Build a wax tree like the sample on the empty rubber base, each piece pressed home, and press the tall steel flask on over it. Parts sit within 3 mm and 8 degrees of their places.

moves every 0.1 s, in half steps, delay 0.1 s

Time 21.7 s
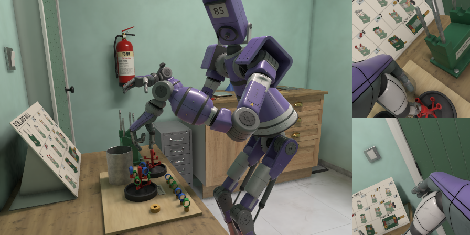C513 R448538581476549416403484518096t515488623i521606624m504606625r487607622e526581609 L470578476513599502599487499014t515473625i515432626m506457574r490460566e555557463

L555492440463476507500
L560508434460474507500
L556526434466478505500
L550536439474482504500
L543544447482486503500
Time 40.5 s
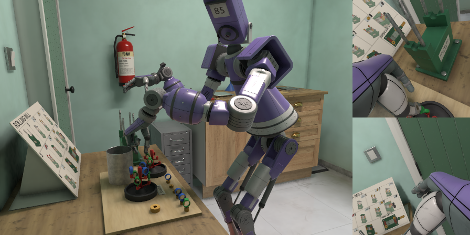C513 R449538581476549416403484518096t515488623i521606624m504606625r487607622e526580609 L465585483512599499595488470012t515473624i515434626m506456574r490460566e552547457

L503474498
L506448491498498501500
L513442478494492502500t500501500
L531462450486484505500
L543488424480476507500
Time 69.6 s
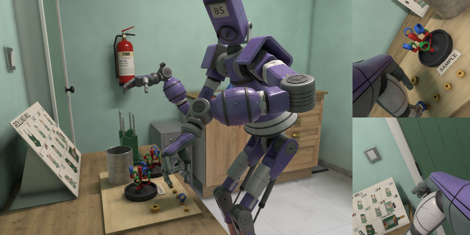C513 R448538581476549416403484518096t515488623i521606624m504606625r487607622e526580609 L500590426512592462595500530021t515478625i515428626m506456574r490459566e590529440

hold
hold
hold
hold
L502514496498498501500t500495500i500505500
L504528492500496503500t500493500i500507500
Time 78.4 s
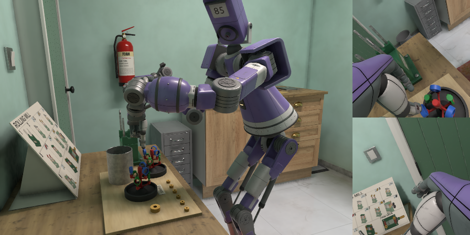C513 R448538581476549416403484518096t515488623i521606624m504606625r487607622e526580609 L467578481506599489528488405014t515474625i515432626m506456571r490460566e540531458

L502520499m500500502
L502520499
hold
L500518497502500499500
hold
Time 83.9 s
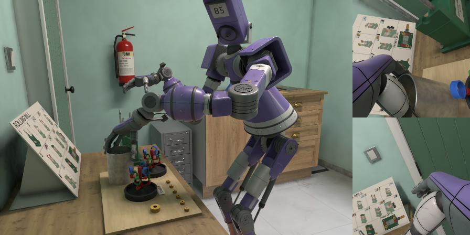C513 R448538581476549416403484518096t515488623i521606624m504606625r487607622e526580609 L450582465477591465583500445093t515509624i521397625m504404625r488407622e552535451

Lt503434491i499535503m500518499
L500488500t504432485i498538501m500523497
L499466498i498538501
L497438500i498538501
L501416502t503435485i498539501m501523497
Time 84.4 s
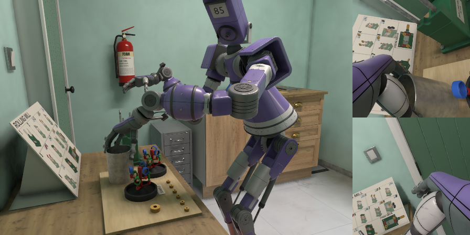C513 R448538581476549416403484518096t515488623i521606624m504606625r487607622e526580609 L450579465477591465583500445083t516500626i522401626m503405626r488405622e552534451

L502408503i498539501
L501408502
L513420508e502464489
L539438519e521470482
L561462530e538482477
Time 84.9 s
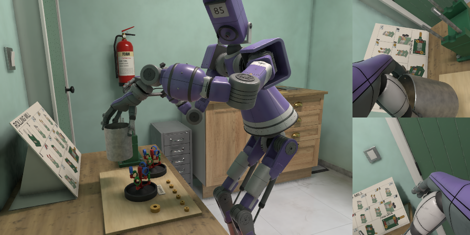C513 R448538581476549416403484518096t515488623i521606624m504606625r487607622e526580609 L451558466477591465583500445083t516500625i522401626m504405626r488405622e551526449

L573484536
L578502539
L575504539
L569502537
L552500527
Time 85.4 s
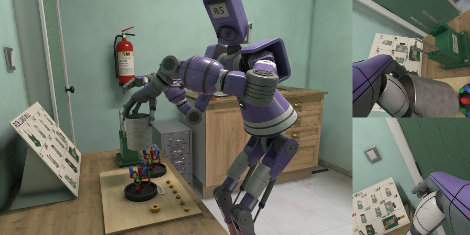C513 R448538581476549416403484518096t515488623i521606624m504606625r487607622e526580609 L469554475476591465583500445083t516500625i522401626m504405626r488405622e564524443

L533500518t502435485i498539501m501523497
L516500508
hold
hold
L501516502496500501500
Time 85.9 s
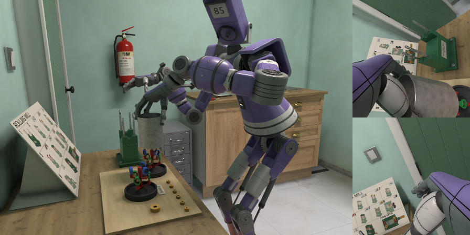C513 R448538581476549416403484518096t515488623i521606624m504606625r487607622e526580609 L477555479477591465583500445083t516500625i522401626m504405626r488405622e569524442

L502534503494500502500
L505550504495500504500
L507554502496500508500
L507558502498500507500
L507558502498500507500e517516500
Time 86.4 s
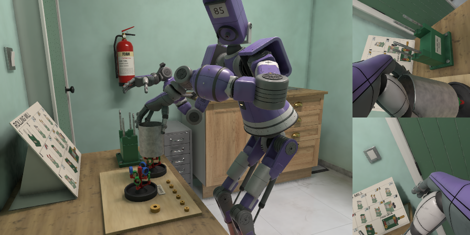C513 R448538581476549416403484518096t515488623i521606624m504606625r487607622e526580609 L478564479474589462584501445083t515500625i522401626m504404626r487405622e571527442

L505548504498500507500
L504532502
L504516502
hold
L501498502
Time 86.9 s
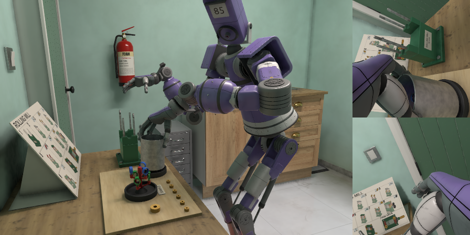C513 R448538581476549416403484518096t515488623i521606624m504606625r487607622e526580609 L478576479471587461583503445083t515500625i522401626m504404626r488405622e574531442

hold
L500498500
L500502500500500503500
L500506500t502436486i498539501m502523498
L503508500500500503500
L503506500
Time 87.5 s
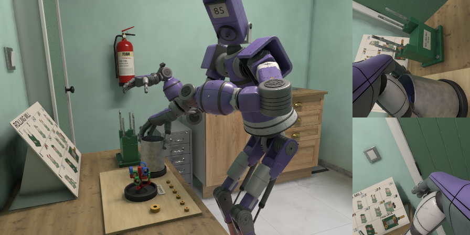C513 R448538581476549416403484518096t515488623i521606624m504606625r487607622e526580609 L478577479470587460583504445083t515500625i522401626m505404626r488405622e574532442

L501504502502500499500
L497502500502500493500
L493502498503500490500
L490502497503500490500
L494500499502500493500
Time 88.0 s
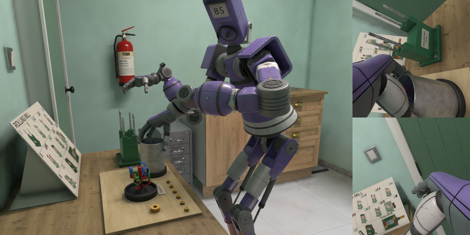C513 R448538581476549416403484518096t515488623i521606624m504606625r487607622e526580609 L478579479473589462584502445083t514500625i523401626m505404626r487405622e573532443

hold
L500496500
hold
Lt505436486i496539501m500524497
L501504502
L501512502
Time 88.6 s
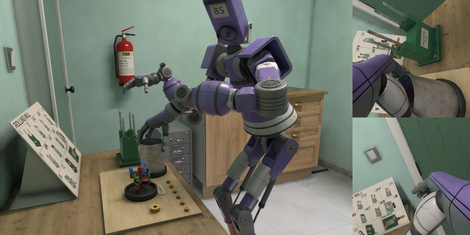C513 R448538581476549416403484518096t515488623i521606624m504606625r487607622e526580609 L477579479475590463584500445083t515500625i522401626m505404626r487405622e572532443

L501518502
L500526500
L499532498
L500538497t506433484i500537501m501520497
hold
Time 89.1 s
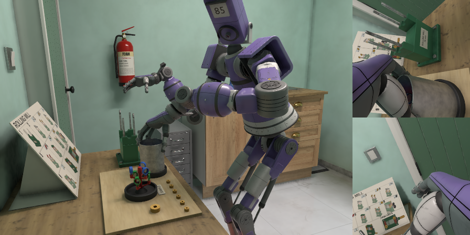C513 R449538581476549416403484518096t515488623i521606624m504606625r487607622e526580609 L477580479474589462584501445083t511502625i520402626m503405626r487405622e572533443

L499534496
L499534496
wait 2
L501518494t504464499i499517502m501510499
L501502494t501500500i500499500m500500501
L498500494t500501500m500499500r500499500
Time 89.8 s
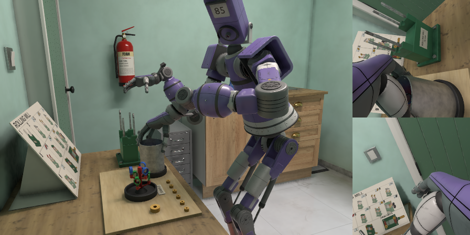C513 R449538581476549416403484518096t515488623i521606624m504606625r487607622e526581609 L477580480474589463584502446082t510502624i522404627m503405625r488405622e572533443

L499500496t499501500i500498499m500499500r500498500
Lt498501501m500498500r500497500
L502500499t499501500m500498500r500496500
L505486504t501505499i499496499m501490500r500491500
L511468512t503505499i499493498r500492500
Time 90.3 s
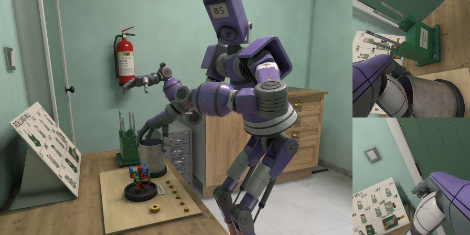C513 R448538581476549416403484518096t515488623i521606624m504606625r487607622e526580609 L477580479475589463583501445091t511508624i522402627m502403626r487402622e572533443

L516454518t504505499i498491497r500494500
L518450521t503502500i499494498
L526446523i500498499
L535442521e509470491
L541438522
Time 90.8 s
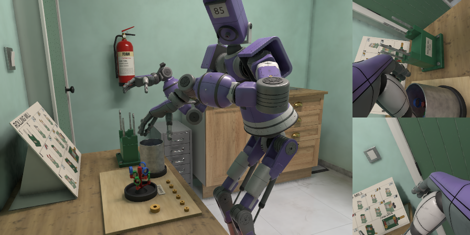C513 R448538581476549416403484518096t515488623i521606624m504606625r487607622e526580609 L481569484475589463584500445096t515513623i520394624m503394625r487393622e572529442

L541442519
L533454515
L523468511
L512484506
hold
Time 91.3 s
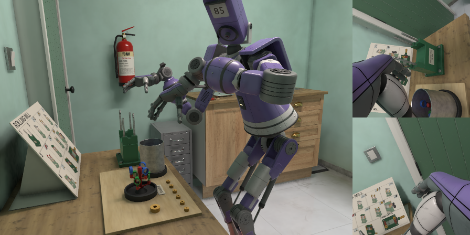C513 R448538581476549416403484518096t515488623i521606624m504606625r487607622e526580609 L491555488475589463584501445096t515513623i521395624m503394625r487393622e575523440

L500500500
hold
hold
hold
hold
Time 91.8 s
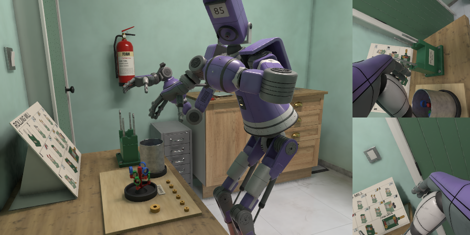C513 R448538581476549416403484518096t515488623i521606624m504606625r487607622e526580609 L491555488475589463584500445096t515513623i521395624m503394625r487393622e575523440

hold
hold
hold
hold
hold
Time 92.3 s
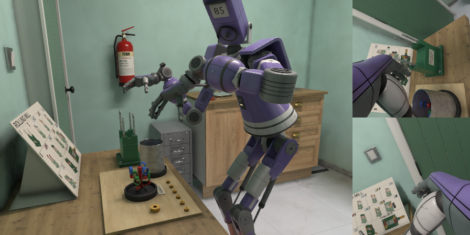C513 R448538581476549416403484518096t515488623i521606624m504606625r487607622e526580609 L491555488475589463584500445096t515513623i521395624m503394625r487393622e575523440

done
